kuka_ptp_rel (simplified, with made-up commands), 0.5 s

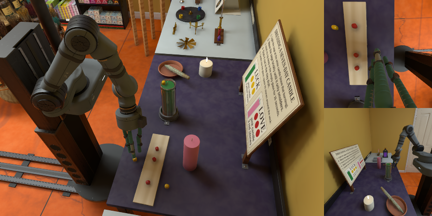R joints 81 -96 33 134 -64 28 111, 368 -184 48, 8 -34 -94, -76 -63 17, 32. Torso joints 804. Base. Camera 615 -659 914, -15 64 -76, 98 18 -5

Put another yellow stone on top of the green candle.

PTP_REL {A1 5.93, A2 -3.40, A3 6.69, A4 -4.10, A5 -6.61, A6 -1.97, A7 5.57}
